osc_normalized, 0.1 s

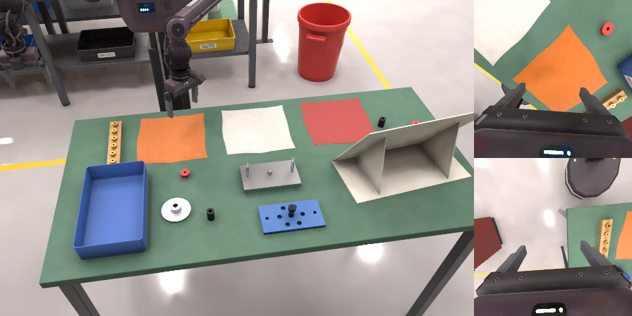R 399 -440 1090, 0 0 -100, 0 100 0, 110. L 489 63 996, 3 -5 -100, 67 -74 6, 110. Base. Camera 1620 112 1872, -69 9 -72, 14 99 -1

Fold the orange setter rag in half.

[0.000, 0.000, 0.000, 0.000, 0.000, 0.000, -1.00, 0.008, 0.032, -0.024, 0.001, 0.019, 0.178, -1.00, 0.000, 0.000, 0.000]
